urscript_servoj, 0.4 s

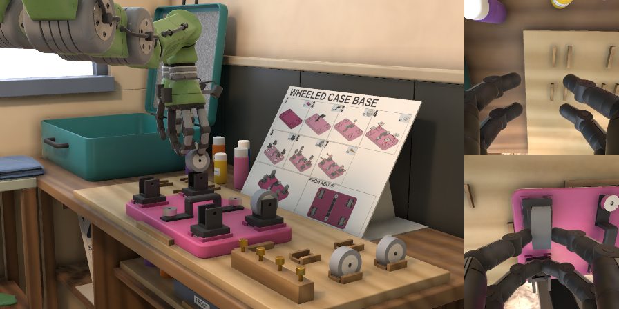R joints -43 35 34 29 127 130 -94, 503 161 149, 0 -14 -99, -1 -99 14, 15, tips 18 -15 147, 18 16 147, -18 6 143, -18 -6 143. L joints 23 34 33 30 139 120 -155, 607 425 135, 0 0 -100, -1 -100 0, 43, tips 18 30 146, 18 -29 146, -18 -29 146, -18 29 146. Torso joints 771. Base. Camera -167 -1060 404, 53 83 -19, 84 -54 0
servoj([-0.7493, 0.6118, 0.5955, 0.5006, 2.2251, 2.2611, -1.6472]) # right
rq_move(225) # right
set_thumb([0.018, -0.015, 0.147]) # right
set_index([0.018, 0.016, 0.147]) # right
set_middle([-0.018, 0.006, 0.143]) # right
set_ring([-0.018, -0.006, 0.143]) # right
servoj([0.4064, 0.5954, 0.5754, 0.5270, 2.4270, 2.0934, -2.7005]) # left
rq_move(168) # left
set_thumb([0.018, 0.030, 0.146]) # left
set_index([0.018, -0.029, 0.146]) # left
set_middle([-0.018, -0.029, 0.146]) # left
set_ring([-0.018, 0.029, 0.146]) # left
set_torso([0.771])
set_base([0.000, 0.000, 0.0000])

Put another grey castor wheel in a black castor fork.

servoj([-0.7396, 0.5810, 0.6016, 0.5377, 2.2615, 2.2431, -1.6407]) # right
rq_move(255) # right
set_thumb([0.018, -0.005, 0.143]) # right
set_index([0.018, 0.001, 0.141]) # right
set_middle([-0.018, 0.002, 0.141]) # right
set_ring([-0.018, -0.002, 0.141]) # right
set_middle([-0.018, -0.028, 0.146]) # left
set_base([0.000, 0.000, -0.0002])
